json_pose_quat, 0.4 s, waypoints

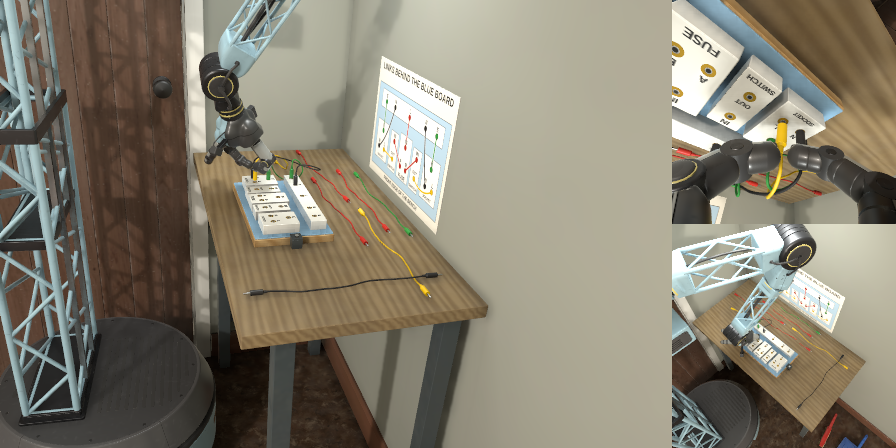R 415 20 85, 32 31 -89, -70 71 0, 5, tips 0 -15 158, 30 125 157, 0 13 160, -30 125 157. Camera 265 -1342 616, 24 86 -44, 97 -23 8
{"arm": {"position": [0.415, 0.020, 0.085], "rotation": [0.214, -0.368, 0.901, 0.087], "gripper": 0.005, "thumb": [0.000, -0.015, 0.158], "index": [0.030, 0.125, 0.157], "middle": [0.000, 0.013, 0.160], "ring": [-0.030, 0.125, 0.157]}}

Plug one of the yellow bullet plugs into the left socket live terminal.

{"arm": {"position": [0.415, 0.019, 0.080], "gripper": 0.000, "thumb": [0.000, -0.009, 0.158], "index": [0.030, 0.125, 0.156], "middle": [0.000, 0.007, 0.160], "ring": [-0.030, 0.125, 0.156]}}
